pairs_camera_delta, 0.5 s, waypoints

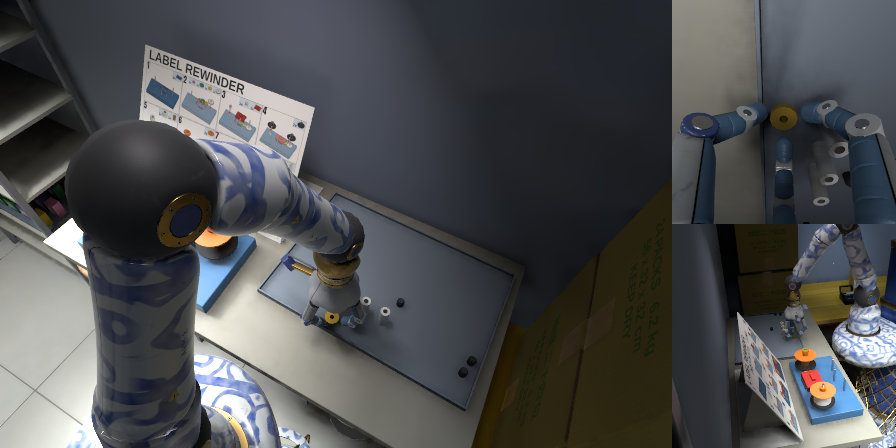R -6 169 786, -4 61 79, 84 -41 35, 36, tips 0 -26 146, 23 13 146, -22 13 146. Camera 756, 4 -61 -79

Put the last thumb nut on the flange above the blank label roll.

position x=+0 y=+0 z=+0 grip=-10 thumb thumb_x=+0 thumb_y=+7 thumb_z=+0 index index_x=-5 index_y=-3 index_z=+0 middle middle_x=+3 middle_y=-2 middle_z=+0
